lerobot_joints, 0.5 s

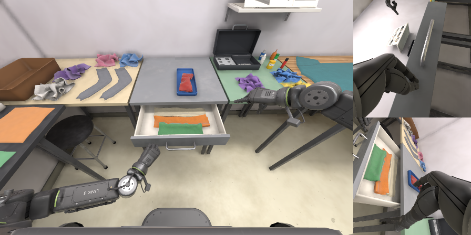R joints 78 84 -77 117 100 -39 -41, 499 -288 913, 42 0 -91, 44 87 21, 60, tips 13 -10 103, 13 88 104, 5 37 62, -9 34 55, -18 33 50. L joints 22 53 -82 122 -66 -51 70, 417 101 714, 83 1 -56, -40 70 -58, 0, tips 11 -33 104, 16 -41 105, 6 -37 57, -8 -34 51, -17 -33 46. Torso joints 600. Base. Head 0 49. Camera 130 -1 1268, 66 0 -75, 0 -100 0
{"right_j1.pos": 77.7, "right_j2.pos": 84.0, "right_j3.pos": -77.2, "right_j4.pos": 116.9, "right_j5.pos": 100.0, "right_j6.pos": -38.6, "right_j7.pos": -40.8, "right_grip.pos": 75, "right_thumb_x.pos": 12.6, "right_thumb_y.pos": -10.4, "right_thumb_z.pos": 103.3, "right_index_x.pos": 12.7, "right_index_y.pos": 87.8, "right_index_z.pos": 104.2, "right_middle_x.pos": 5.4, "right_middle_y.pos": 37.0, "right_middle_z.pos": 62.2, "right_ring_x.pos": -8.7, "right_ring_y.pos": 34.3, "right_ring_z.pos": 55.0, "right_little_x.pos": -18.2, "right_little_y.pos": 33.3, "right_little_z.pos": 49.5, "left_j1.pos": 22.3, "left_j2.pos": 52.8, "left_j3.pos": -81.8, "left_j4.pos": 122.0, "left_j5.pos": -66.2, "left_j6.pos": -50.6, "left_j7.pos": 70.2, "left_grip.pos": 0, "left_thumb_x.pos": 11.0, "left_thumb_y.pos": -33.1, "left_thumb_z.pos": 104.4, "left_index_x.pos": 15.6, "left_index_y.pos": -41.2, "left_index_z.pos": 105.0, "left_middle_x.pos": 5.5, "left_middle_y.pos": -36.5, "left_middle_z.pos": 56.7, "left_ring_x.pos": -8.2, "left_ring_y.pos": -33.8, "left_ring_z.pos": 51.4, "left_little_x.pos": -17.5, "left_little_y.pos": -32.9, "left_little_z.pos": 46.1, "t1.pos": 600.1, "forward.pos": 0.0, "left.pos": 0.0, "turn_left.pos": 0.0, "pan.pos": 0.0, "tilt.pos": 48.8}

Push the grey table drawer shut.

{"right_j1.pos": 77.7, "right_j2.pos": 83.9, "right_j3.pos": -77.2, "right_j4.pos": 116.9, "right_j5.pos": 100.0, "right_j6.pos": -38.6, "right_j7.pos": -40.8, "right_grip.pos": 74, "right_thumb_x.pos": 12.7, "right_thumb_y.pos": -9.5, "right_thumb_z.pos": 103.4, "right_index_x.pos": 12.7, "right_index_y.pos": 89.5, "right_index_z.pos": 104.0, "right_middle_x.pos": 5.4, "right_middle_y.pos": 37.0, "right_middle_z.pos": 61.6, "right_ring_x.pos": -8.7, "right_ring_y.pos": 34.0, "right_ring_z.pos": 54.2, "right_little_x.pos": -17.9, "right_little_y.pos": 33.3, "right_little_z.pos": 49.4, "left_j1.pos": 24.0, "left_j2.pos": 52.0, "left_j3.pos": -80.7, "left_j4.pos": 120.0, "left_j5.pos": -64.3, "left_j6.pos": -48.7, "left_j7.pos": 70.5, "left_grip.pos": 0, "left_thumb_x.pos": 12.1, "left_thumb_y.pos": -38.0, "left_thumb_z.pos": 102.2, "left_index_x.pos": 15.5, "left_index_y.pos": -40.3, "left_index_z.pos": 104.6, "left_middle_x.pos": 5.5, "left_middle_y.pos": -36.5, "left_middle_z.pos": 57.0, "left_ring_x.pos": -8.2, "left_ring_y.pos": -34.7, "left_ring_z.pos": 50.7, "left_little_x.pos": -17.7, "left_little_y.pos": -33.8, "left_little_z.pos": 46.1, "t1.pos": 600.1, "forward.pos": 0.1, "left.pos": 0.0, "turn_left.pos": 0.0, "pan.pos": 0.0, "tilt.pos": 48.8}
